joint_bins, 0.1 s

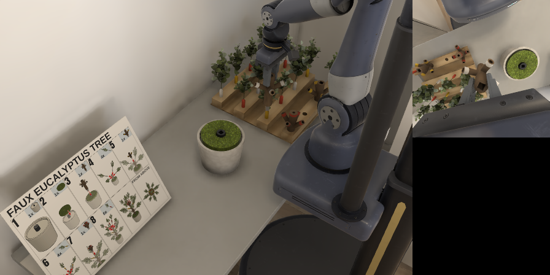R joints 14 6 118 0 56 -11, 322 -66 274, 0 -1 -100, 5 100 -1, 26. Torso joints 508. Base. Camera -218 965 1173, 43 -56 -71, -80 -60 -1

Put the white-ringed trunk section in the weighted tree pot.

109 133 121 127 130 125 0 128 128 128 128
